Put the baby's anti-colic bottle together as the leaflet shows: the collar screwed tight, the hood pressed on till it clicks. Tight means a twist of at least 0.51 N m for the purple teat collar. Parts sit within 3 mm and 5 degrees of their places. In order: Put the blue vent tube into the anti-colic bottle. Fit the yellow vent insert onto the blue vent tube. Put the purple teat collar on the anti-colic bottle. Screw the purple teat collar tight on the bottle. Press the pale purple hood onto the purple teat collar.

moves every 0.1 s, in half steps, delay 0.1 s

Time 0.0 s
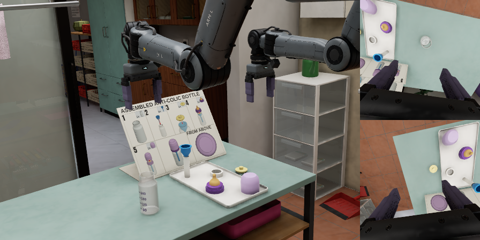C516 R567592618500600500418500442094e612543540 L465577557500600500419500442094e509536480

hold
B503502500
B512508500
B523515500
B533522499
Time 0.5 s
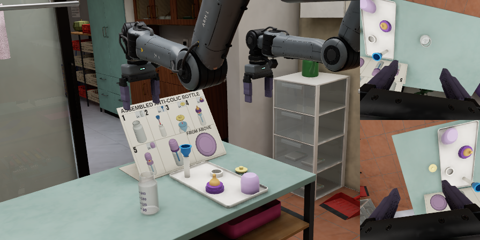C516 R562592620500600500418500442094e607543542 L460577560500600500419500442094e504536483

B541527499
B547531499
B551533499
B551533499
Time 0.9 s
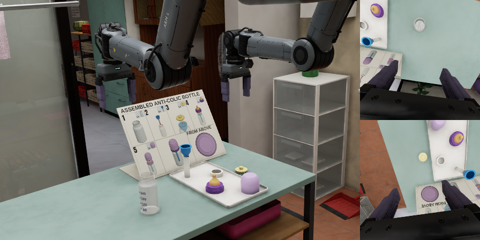C516 R539592629500600500418500442094e585543551 L438577569500600500418500442094e481536492

B548531499
B543528499
B536524499
B527518499
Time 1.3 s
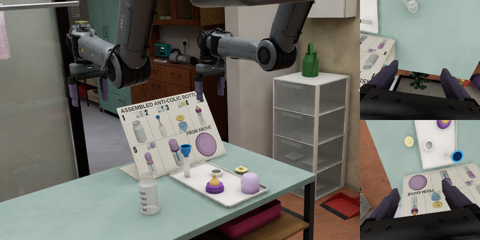C516 R518592638500600500418500443094e563543560 L416576578500600500418500442094e460536500

B516510500
hold
hold
hold
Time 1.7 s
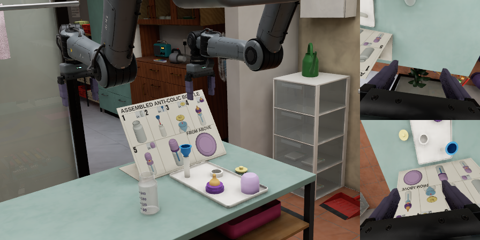C516 R514592640500600500418500443094e559543561 L412577580500600500418500442094e455536502

hold
hold
hold
R500502500 L500502500
R500510500e500510500 L500510500e500510500
